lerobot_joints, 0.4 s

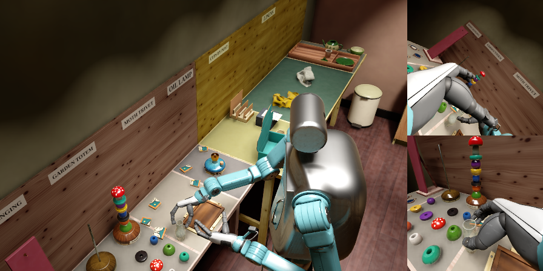R joints 24 8 -35 79 16 -38 59, 542 -9 103, 13 65 -75, 98 -19 0, 46, tips 15 16 124, 24 78 126, 7 78 126. L joints -23 14 -14 128 27 -6 71, 386 102 296, 51 -86 7, -86 -51 0, 96, tips 15 12 123, 21 -106 124, 4 -106 125. Torso joints 410. Base. Camera 237 1050 1458, 14 -78 -61, -99 -17 -1
{"right_j1.pos": 24.4, "right_j2.pos": 8.4, "right_j3.pos": -35.3, "right_j4.pos": 78.8, "right_j5.pos": 16.1, "right_j6.pos": -38.3, "right_j7.pos": 59.1, "right_grip.pos": 48, "right_thumb_x.pos": 14.9, "right_thumb_y.pos": 16.4, "right_thumb_z.pos": 124.4, "right_index_x.pos": 24.2, "right_index_y.pos": 77.9, "right_index_z.pos": 125.8, "right_middle_x.pos": 6.5, "right_middle_y.pos": 77.5, "right_middle_z.pos": 125.6, "left_j1.pos": -23.4, "left_j2.pos": 14.0, "left_j3.pos": -14.2, "left_j4.pos": 128.3, "left_j5.pos": 27.4, "left_j6.pos": -6.1, "left_j7.pos": 71.2, "left_grip.pos": 100, "left_thumb_x.pos": 15.1, "left_thumb_y.pos": 11.9, "left_thumb_z.pos": 123.1, "left_index_x.pos": 21.2, "left_index_y.pos": -105.6, "left_index_z.pos": 124.3, "left_middle_x.pos": 4.1, "left_middle_y.pos": -106.2, "left_middle_z.pos": 125.3, "t1.pos": 409.5, "forward.pos": 0.0, "left.pos": 0.0, "turn_left.pos": 0.0}

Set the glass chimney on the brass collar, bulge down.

{"right_j1.pos": 24.6, "right_j2.pos": 7.7, "right_j3.pos": -35.3, "right_j4.pos": 77.6, "right_j5.pos": 15.6, "right_j6.pos": -37.7, "right_j7.pos": 59.1, "right_grip.pos": 39, "right_thumb_x.pos": 14.9, "right_thumb_y.pos": 20.9, "right_thumb_z.pos": 124.3, "right_index_x.pos": 24.2, "right_index_y.pos": 71.9, "right_index_z.pos": 125.8, "right_middle_x.pos": 6.5, "right_middle_y.pos": 72.5, "right_middle_z.pos": 125.6, "left_j1.pos": -23.4, "left_j2.pos": 14.1, "left_j3.pos": -14.2, "left_j4.pos": 128.3, "left_j5.pos": 27.4, "left_j6.pos": -6.1, "left_j7.pos": 71.2, "left_grip.pos": 100, "left_thumb_x.pos": 15.1, "left_thumb_y.pos": 11.9, "left_thumb_z.pos": 123.1, "left_index_x.pos": 21.2, "left_index_y.pos": -105.6, "left_index_z.pos": 124.3, "left_middle_x.pos": 4.1, "left_middle_y.pos": -106.1, "left_middle_z.pos": 125.3, "t1.pos": 409.5, "forward.pos": -0.2, "left.pos": -0.1, "turn_left.pos": 0.0}
